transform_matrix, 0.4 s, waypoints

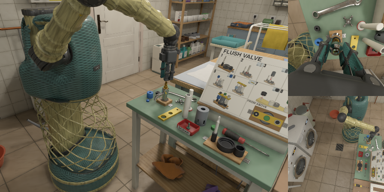R 617 70 173, 0 0 -100, 73 -68 0, 34. Camera 880 -894 587, -33 81 -48, 92 40 3
matrix: 0.682 0.731 0.002 0.617 0.731 -0.682 0.000 0.070 0.002 0.001 -1.000 0.173; gripper: 0.034

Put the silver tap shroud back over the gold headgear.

matrix: 0.682 0.732 0.002 0.617 0.732 -0.682 -0.001 0.069 0.001 0.002 -1.000 0.144; gripper: 0.024
